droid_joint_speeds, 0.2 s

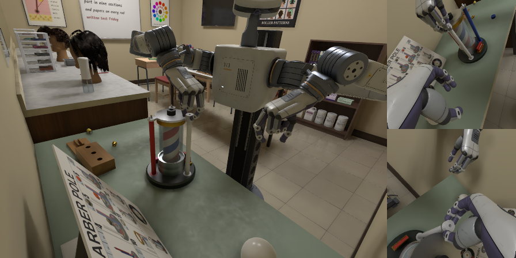R joints 104 18 -91 85 121 -63 -31, 509 74 247, 0 -1 -100, -8 100 -1, 16, tips 13 31 124, 24 62 125, 6 62 125, -9 40 61, -21 39 55. L joints 110 87 -94 123 108 -67 -14, 423 302 224, -1 0 -100, -64 77 0, 41, tips 14 -19 125, 24 -74 125, 6 -74 125, -10 -41 66, -21 -39 60. Torso joints 574. Base. Camera 932 446 470, -69 -58 -44, -66 75 5

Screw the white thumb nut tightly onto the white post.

[0.50, 0.11, -0.55, 0.56, -0.58, 0.73, 1.78, 0.99, 0.000, 0.000, 0.000, 0.000, 0.000, 0.000, 0.000, 0.000, 0.000, -0.002, 0.000, -0.013, 0.000, 0.000, 0.000, -0.01, 0.02, -0.01, 0.01, 0.00, 0.02, -0.02, 0.58, 0.000, 0.000, 0.000, 0.000, 0.000, 0.000, 0.000, 0.000, 0.000, 0.000, 0.000, 0.000, 0.000, 0.000, 0.000, 0.007, 0.000, 0.000, 0.00]
